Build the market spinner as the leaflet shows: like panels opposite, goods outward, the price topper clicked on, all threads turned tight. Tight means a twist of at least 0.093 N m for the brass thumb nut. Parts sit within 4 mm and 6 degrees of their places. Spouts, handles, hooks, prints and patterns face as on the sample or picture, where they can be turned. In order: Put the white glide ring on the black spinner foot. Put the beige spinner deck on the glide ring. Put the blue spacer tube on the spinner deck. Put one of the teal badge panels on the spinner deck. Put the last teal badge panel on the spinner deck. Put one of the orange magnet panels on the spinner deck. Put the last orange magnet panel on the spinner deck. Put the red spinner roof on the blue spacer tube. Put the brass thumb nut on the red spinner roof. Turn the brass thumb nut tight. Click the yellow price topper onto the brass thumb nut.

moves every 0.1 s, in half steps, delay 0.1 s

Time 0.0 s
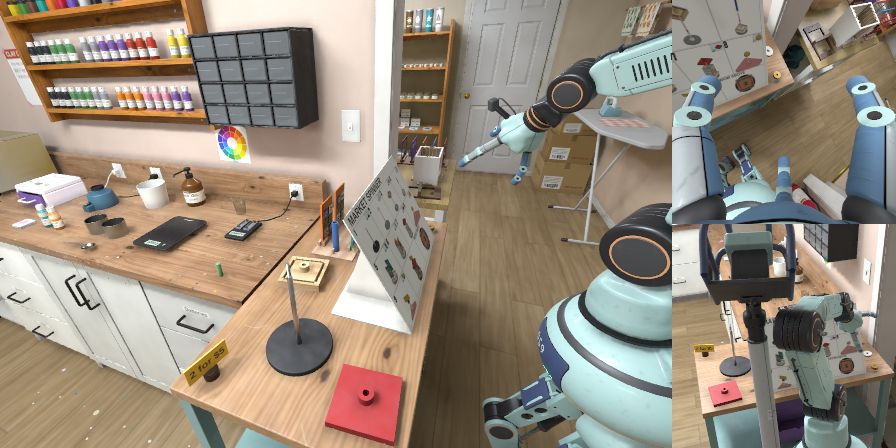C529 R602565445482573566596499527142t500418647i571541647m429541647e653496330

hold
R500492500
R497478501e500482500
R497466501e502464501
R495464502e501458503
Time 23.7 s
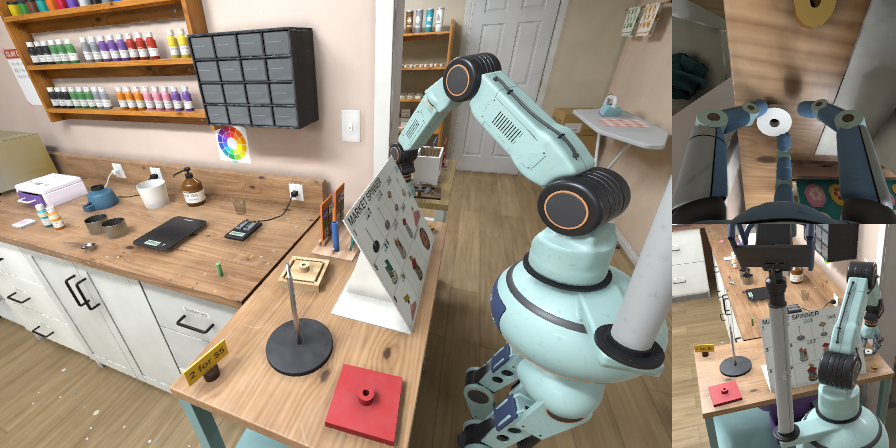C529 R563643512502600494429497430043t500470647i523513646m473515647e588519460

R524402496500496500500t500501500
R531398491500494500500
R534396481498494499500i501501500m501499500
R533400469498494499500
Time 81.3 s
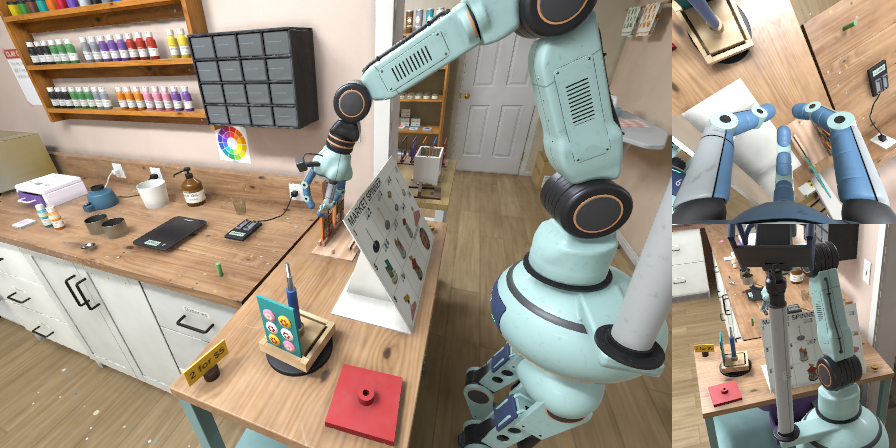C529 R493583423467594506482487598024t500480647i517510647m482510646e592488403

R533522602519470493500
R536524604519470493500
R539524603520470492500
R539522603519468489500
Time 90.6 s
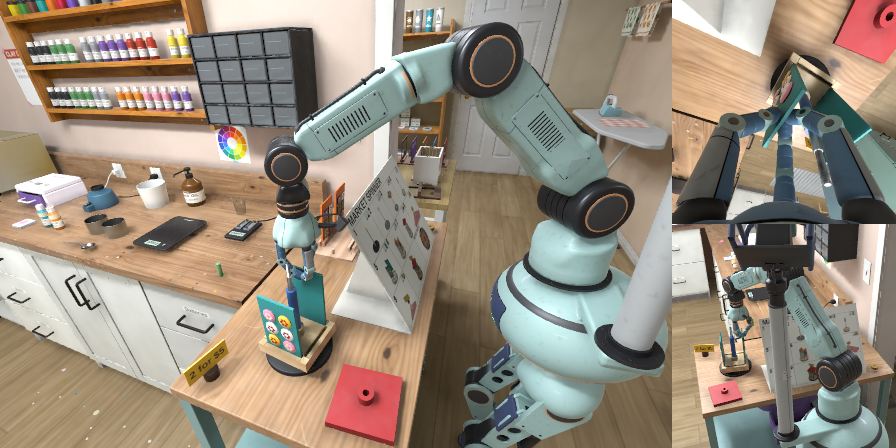C529 R482604385501600503451503413002t500488646i506504644m495504646e561507391

R501510503
R501508503
R500506500
hold
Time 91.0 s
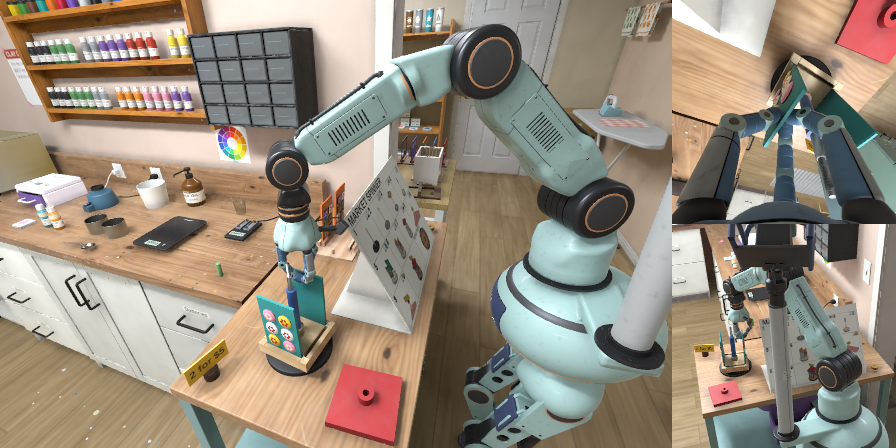C529 R482606386501600503451503413002t500488646i506505644m495505646e561508391

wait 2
Rt500508496i492495495m508494495
Rt500499500i499500500m501500500
Rt500498500i502501500m498501500
Rt500496500i503502500m497502500
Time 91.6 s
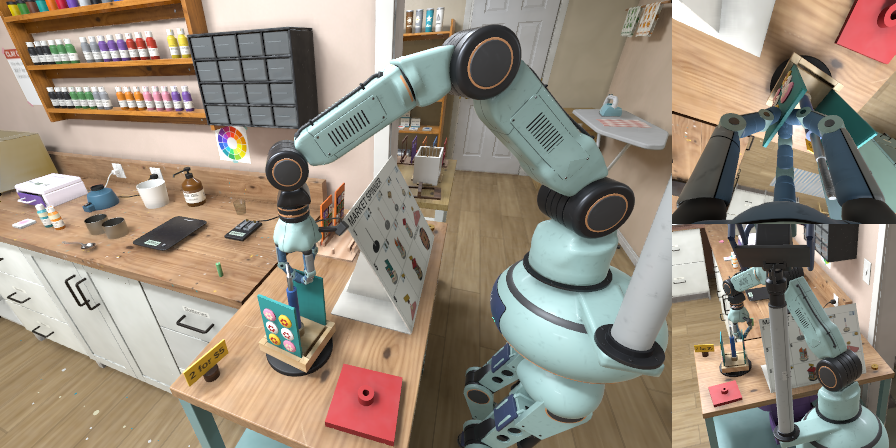C529 R482606386501600503451503413003t500487646i507505645m495505647e561508391

Rt500494499i506503500m491505499
Rt500493500i506503501m491504500
Rt500497500i506502501
Rt500500501m496501501
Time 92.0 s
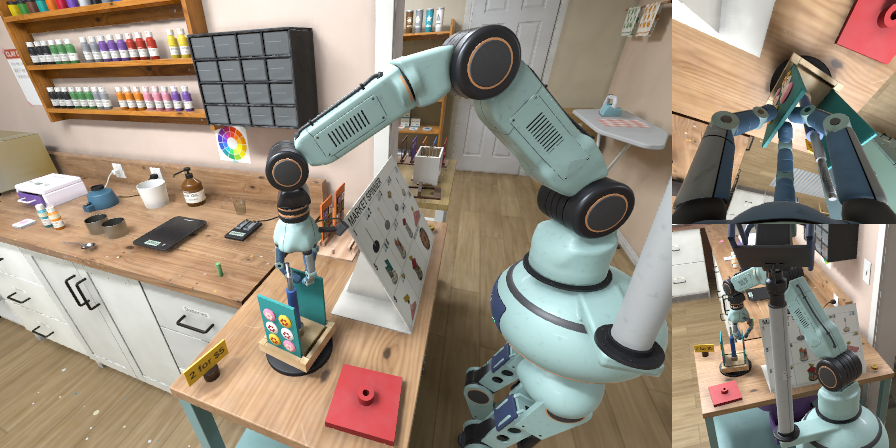C529 R482607386501600503451503413017t500481646i512508645m488509646e561508391

Ri503501501
Rt500501500
hold
hold
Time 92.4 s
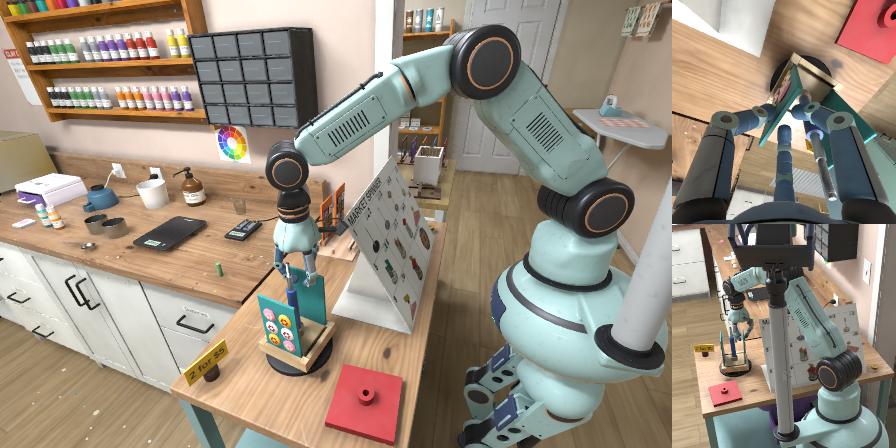C529 R482607386501600503451503413022t500481647i516509646m484510647e561508391

R500488500
R502472501
R502454505499502502500
R500440513499506506500
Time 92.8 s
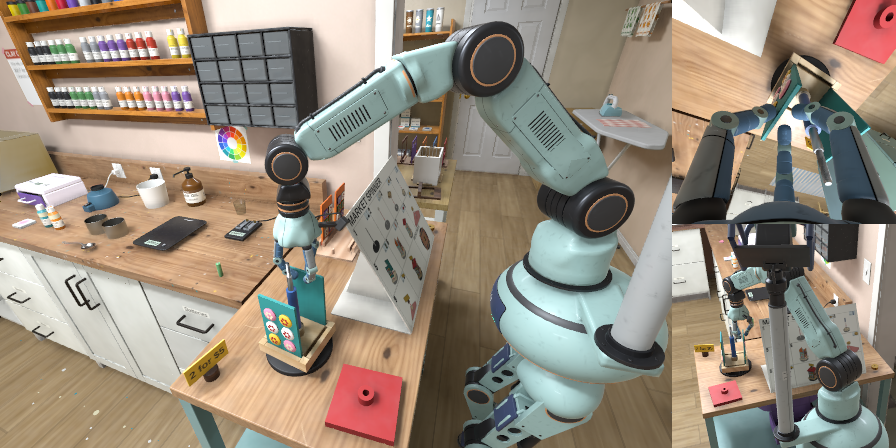C529 R482603386501600503450503413022t500481646i516509646m484510647e562507391

R504440529498512517500
R507448541497516525500
R507460550497520530500
R506472552497520530500
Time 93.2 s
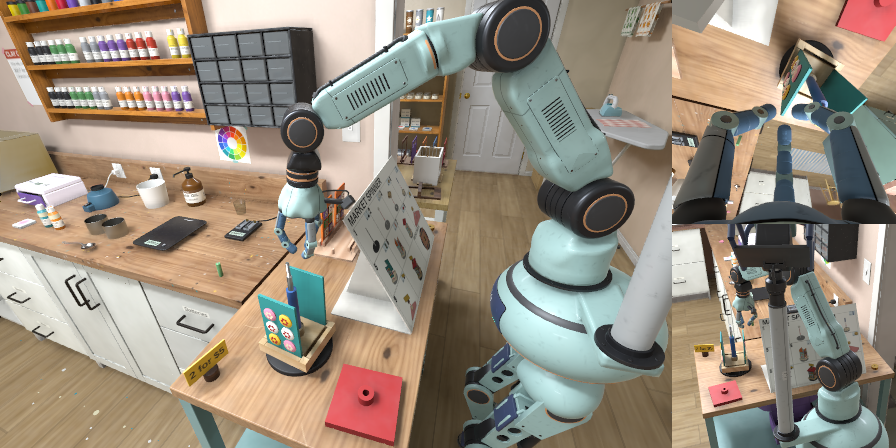C529 R483591392487599501443494418022t500481646i516510646m484510647e571499394

R506478556495522529500
R507480563495526524500t500499500i501500500m498500500
R506486576496530518500
R505492582496534509500m499500500
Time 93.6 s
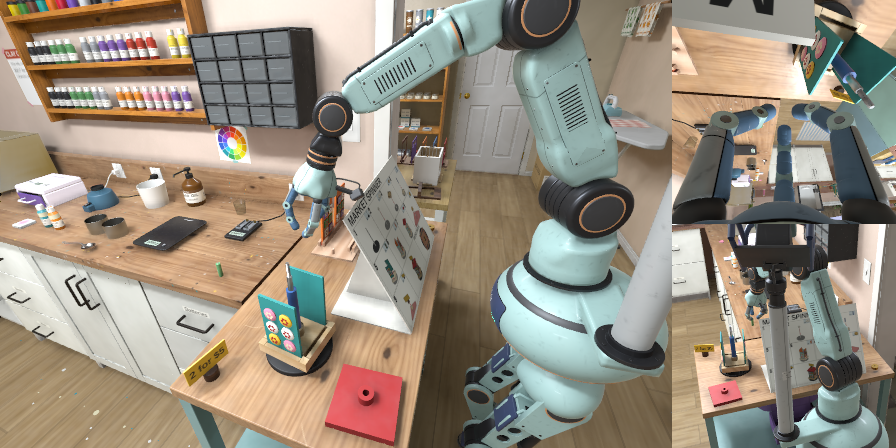C529 R484586406468595502432479430023t500481646i517510646m483510647e582492399

R504500588496536505500
R504504593495536502500
R507510592495536502500
R509514593495536502500
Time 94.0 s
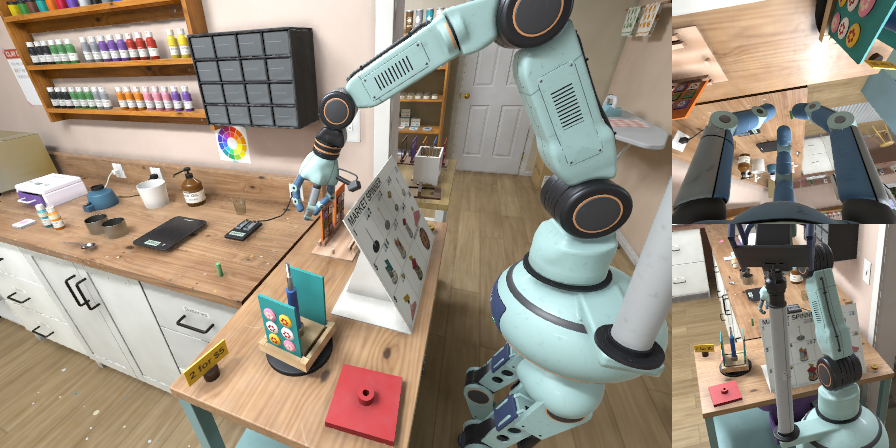C529 R485586425466594507417473452024t500480646i517510646m483510647e584491404

R509518591495536502500
R509520593495538502500
R510522594494538504500
R511524592495536502500
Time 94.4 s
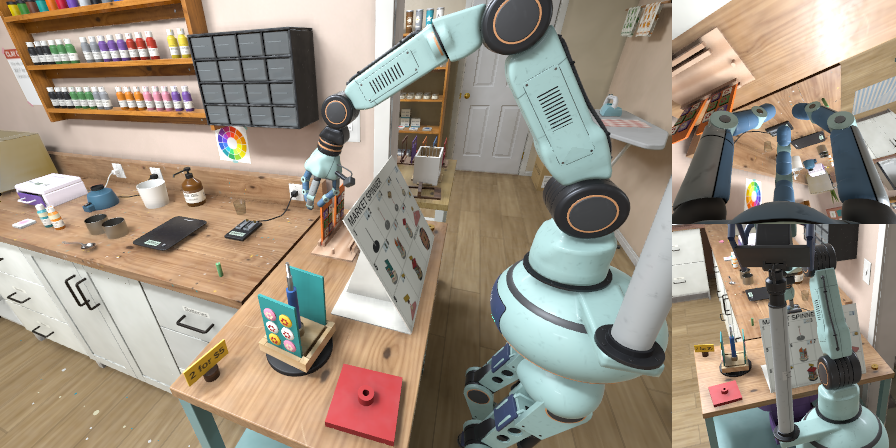C529 R487590446467594512407470478024t500480646i517510646m483510647e582494410

R511524587493534497500
R508522584491534491500
R507522579489532486500
R507520572486528482500
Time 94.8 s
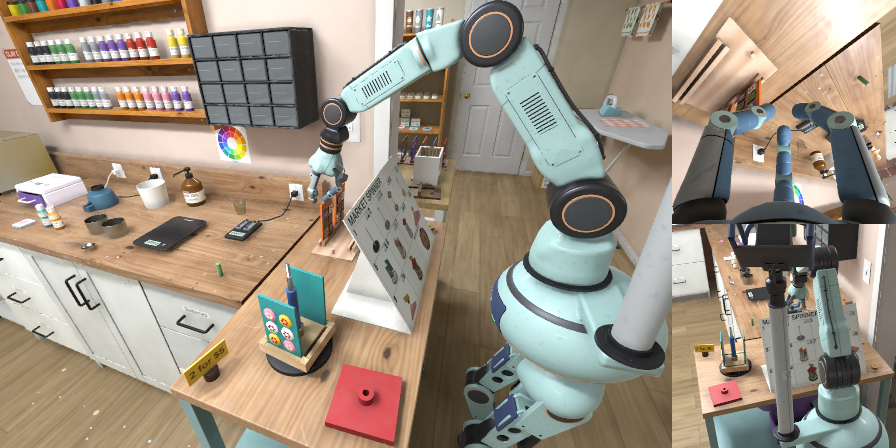C529 R489595464474596513404473504024t500480646i517510646m483510647e577498418

R507518568485526480500
R507518568485526480500
R506520565486526482500
R507520563489526486500
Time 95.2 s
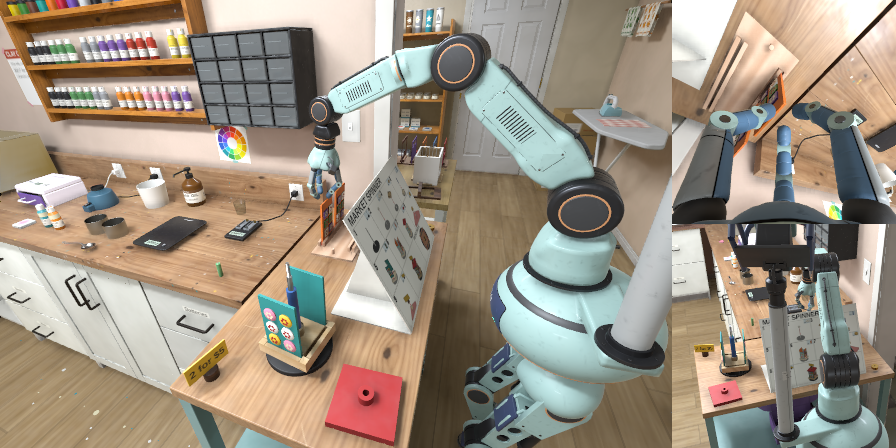C529 R491599479490599505404489526024t500480646i517510646m483510647e569509429

R505514549493520492500
R503510535497514496500
R501504516
R500502504500502500500
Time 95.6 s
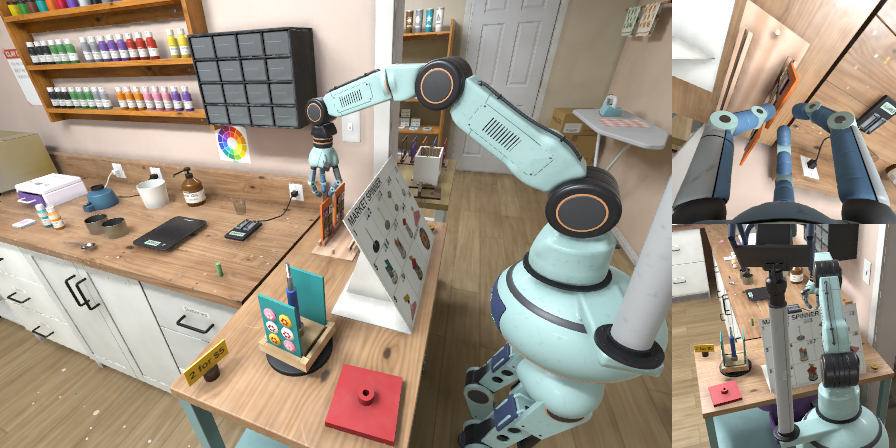C529 R493602489496600501408496539024t500480646i517510646m483510647e564520437

hold
hold
R503508499
R503518499502500501500
R502530501
